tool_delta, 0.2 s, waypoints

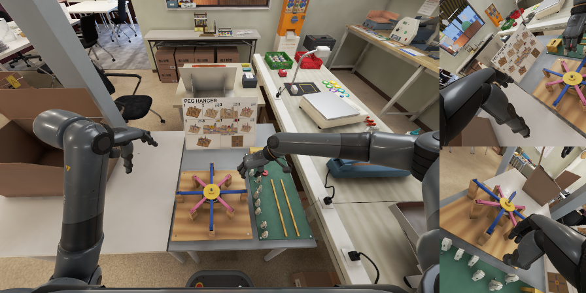R 135 634 390, 0 100 0, -100 0 3, 37, tips 17 20 124, 26 73 125, 6 74 125, -13 40 67. L -254 417 331, -1 100 -1, -33 -1 -94, 96, tips 17 13 122, 29 -106 123, 6 -107 125, -18 -107 121. Base. Head 0 49. Camera 760, 0 75 66, 100 0 0

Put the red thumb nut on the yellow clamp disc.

R459451520501499494501t500499500i500500500m500500500r500500498 L500500502500500500500 B500500500 E500497
